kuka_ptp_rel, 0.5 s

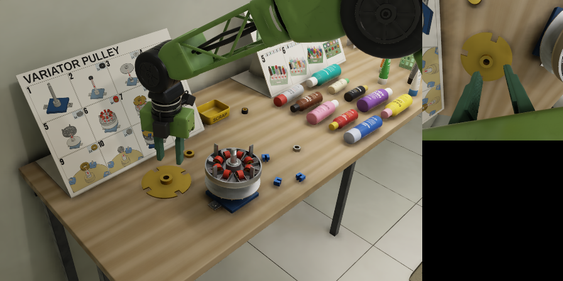R joints -4 54 68 0 58 -106, 1056 69 871, 0 0 -100, -94 -34 0, 38. Torso joints 567. Base. Camera 486 640 1495, 50 -64 -58, -79 -62 0

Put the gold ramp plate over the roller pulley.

PTP_REL {A1 -0.17, A2 2.96, A3 -1.82, A4 0.06, A5 -0.65, A6 -0.50}
